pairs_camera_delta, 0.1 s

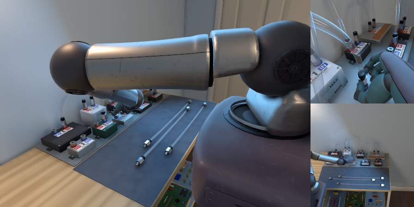R -194 43 902, -64 59 50, 27 -44 86, 5, tips 19 32 107, 18 61 108, 6 45 63, -10 43 56, -22 42 51. Base. Camera 451, -3 -91 -40

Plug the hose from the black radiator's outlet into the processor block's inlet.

position x=+0 y=+1 z=+0 grip=-5 thumb thumb_x=+2 thumb_y=+24 thumb_z=-16 index index_x=+6 index_y=-25 index_z=-20 middle middle_x=+0 middle_y=+0 middle_z=+0 ring ring_x=+0 ring_y=+0 ring_z=+0 little little_x=+0 little_y=+0 little_z=+0 | base forward=+0 left=+0 turn_left=+0.0
